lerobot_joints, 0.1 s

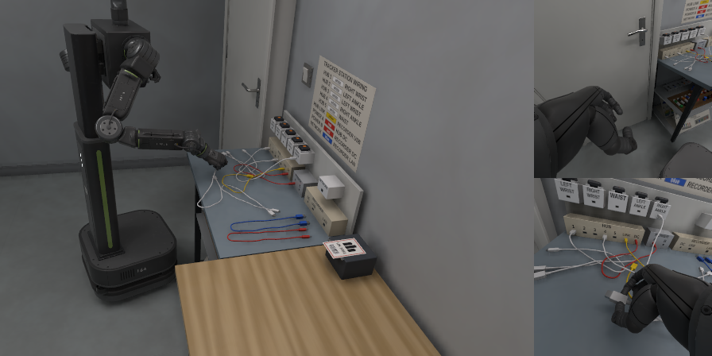R joints -42 18 32 117 48 -43 23, 301 -408 37, 29 39 -88, 79 -61 -1, 5, tips 14 26 91, 15 50 92, 6 38 52, -9 36 46, -19 35 42. L joints -49 39 44 131 93 -69 -8, 271 316 181, -14 -51 -85, -97 26 0, 15, tips 14 -20 90, 14 -58 91, 6 -37 62, -8 -34 56, -18 -33 50. Torso joints 780. Base. Camera -400 -1719 843, 52 70 -49, 83 -54 10
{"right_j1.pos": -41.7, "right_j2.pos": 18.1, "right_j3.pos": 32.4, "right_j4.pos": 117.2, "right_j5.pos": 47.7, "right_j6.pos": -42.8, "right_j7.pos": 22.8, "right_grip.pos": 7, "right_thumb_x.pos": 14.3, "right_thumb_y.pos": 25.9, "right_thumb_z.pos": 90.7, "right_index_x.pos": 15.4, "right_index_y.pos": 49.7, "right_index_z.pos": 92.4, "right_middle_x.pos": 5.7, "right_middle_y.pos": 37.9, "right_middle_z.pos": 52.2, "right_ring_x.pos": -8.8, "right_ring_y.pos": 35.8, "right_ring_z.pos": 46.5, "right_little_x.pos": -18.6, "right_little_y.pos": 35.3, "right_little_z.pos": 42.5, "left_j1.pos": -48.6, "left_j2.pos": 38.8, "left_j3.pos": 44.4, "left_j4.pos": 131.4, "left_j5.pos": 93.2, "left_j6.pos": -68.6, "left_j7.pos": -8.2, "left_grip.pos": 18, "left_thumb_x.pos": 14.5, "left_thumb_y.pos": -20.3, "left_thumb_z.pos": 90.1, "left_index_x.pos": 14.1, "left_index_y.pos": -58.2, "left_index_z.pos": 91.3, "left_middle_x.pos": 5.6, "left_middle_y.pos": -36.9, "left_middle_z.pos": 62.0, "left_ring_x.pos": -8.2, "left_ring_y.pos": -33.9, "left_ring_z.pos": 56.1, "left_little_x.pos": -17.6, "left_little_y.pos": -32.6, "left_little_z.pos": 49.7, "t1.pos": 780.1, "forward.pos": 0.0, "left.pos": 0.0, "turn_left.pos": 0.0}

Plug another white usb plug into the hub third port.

{"right_j1.pos": -26.5, "right_j2.pos": 6.2, "right_j3.pos": 27.4, "right_j4.pos": 119.4, "right_j5.pos": 16.1, "right_j6.pos": -52.2, "right_j7.pos": 43.7, "right_grip.pos": 0, "right_thumb_x.pos": 18.3, "right_thumb_y.pos": 48.9, "right_thumb_z.pos": 75.7, "right_index_x.pos": 20.4, "right_index_y.pos": 28.7, "right_index_z.pos": 75.4, "right_middle_x.pos": 5.6, "right_middle_y.pos": 37.7, "right_middle_z.pos": 52.4, "right_ring_x.pos": -9.0, "right_ring_y.pos": 36.0, "right_ring_z.pos": 46.2, "right_little_x.pos": -18.3, "right_little_y.pos": 35.3, "right_little_z.pos": 42.4, "left_j1.pos": -48.6, "left_j2.pos": 38.8, "left_j3.pos": 44.3, "left_j4.pos": 131.3, "left_j5.pos": 93.2, "left_j6.pos": -68.6, "left_j7.pos": -8.2, "left_grip.pos": 18, "left_thumb_x.pos": 14.5, "left_thumb_y.pos": -20.4, "left_thumb_z.pos": 90.0, "left_index_x.pos": 14.3, "left_index_y.pos": -58.8, "left_index_z.pos": 92.0, "left_middle_x.pos": 5.6, "left_middle_y.pos": -37.0, "left_middle_z.pos": 61.3, "left_ring_x.pos": -8.2, "left_ring_y.pos": -34.0, "left_ring_z.pos": 55.8, "left_little_x.pos": -17.8, "left_little_y.pos": -33.0, "left_little_z.pos": 49.6, "t1.pos": 780.0, "forward.pos": 0.1, "left.pos": 0.0, "turn_left.pos": 0.0}
